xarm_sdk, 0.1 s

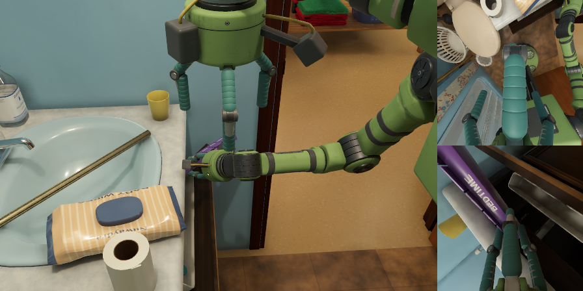R 533 -445 733, 55 -63 -54, -39 38 -84, 35. L 478 -33 1175, 0 0 -100, 0 -100 0, 102. Camera 506 348 1439, -4 -78 -62, -100 6 -1
right.set_servo_cartesian([532.9, -444.8, 733.1, -123.0, -1.9, -137.6])
right.set_gripper_position(288)
left.set_servo_cartesian([478.0, -33.5, 1174.8, -179.9, 0.1, 0.0])
left.set_gripper_position(850)

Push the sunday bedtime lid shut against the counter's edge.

right.set_servo_cartesian([532.9, -444.3, 746.1, -122.0, -1.3, -137.5])
right.set_gripper_position(211)
left.set_servo_cartesian([475.9, -31.7, 1175.8, -180.0, 0.0, 0.0])
